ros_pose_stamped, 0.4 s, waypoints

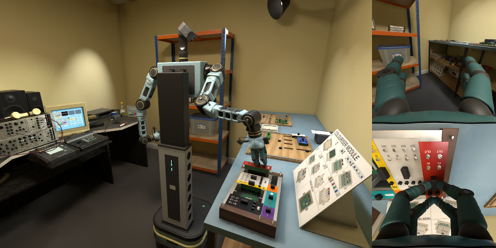R -267 -564 964, 3 -27 -96, 100 -5 4, 5, tips 19 -10 130, 19 11 131, -19 5 130, -19 -5 130. L 204 261 848, 83 -54 10, -55 -83 4, 112, tips 19 66 131, 19 -66 131, -19 -66 131, -19 66 131. Base. Camera -1153 -608 1401, 86 43 -28, 44 -90 -2
right_pose: {position: {x: -0.2670, y: -0.5642, z: 0.9635}, orientation: {x: 0.721, y: 0.680, z: -0.083, w: 0.107}}
right_gripper: {position: 0.0053}
right_thumb: {thumb_x: 0.0185, thumb_y: -0.0104, thumb_z: 0.1297}
right_index: {index_x: 0.0186, index_y: 0.0111, index_z: 0.1307}
right_middle: {middle_x: -0.0186, middle_y: 0.0046, middle_z: 0.1301}
right_ring: {ring_x: -0.0186, ring_y: -0.0050, ring_z: 0.1296}
left_pose: {position: {x: 0.2040, y: 0.2607, z: 0.8476}, orientation: {x: 0.647, y: -0.179, z: 0.706, w: 0.225}}
left_gripper: {position: 0.1117}
left_thumb: {thumb_x: 0.0186, thumb_y: 0.0661, thumb_z: 0.1311}
left_index: {index_x: 0.0186, index_y: -0.0660, index_z: 0.1311}
left_middle: {middle_x: -0.0186, middle_y: -0.0660, middle_z: 0.1311}
left_ring: {ring_x: -0.0186, ring_y: 0.0661, ring_z: 0.1310}
base: {forward: 0.0000, left: 0.0000, turn_left: 0.000}

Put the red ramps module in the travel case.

right_pose: {position: {x: -0.2692, y: -0.5634, z: 0.9541}, orientation: {x: 0.722, y: 0.680, z: -0.084, w: 0.101}}
right_gripper: {position: 0.0000}
right_thumb: {thumb_x: 0.0185, thumb_y: 0.0097, thumb_z: 0.1195}
right_index: {index_x: 0.0186, index_y: -0.0218, index_z: 0.1097}
right_middle: {middle_x: -0.0186, middle_y: -0.0248, middle_z: 0.1084}
right_ring: {ring_x: -0.0186, ring_y: 0.0234, ring_z: 0.1090}
left_pose: {position: {x: 0.2041, y: 0.2607, z: 0.8476}, orientation: {x: 0.648, y: -0.180, z: 0.706, w: 0.224}}
base: {forward: -0.0001, left: -0.0002, turn_left: 0.000}
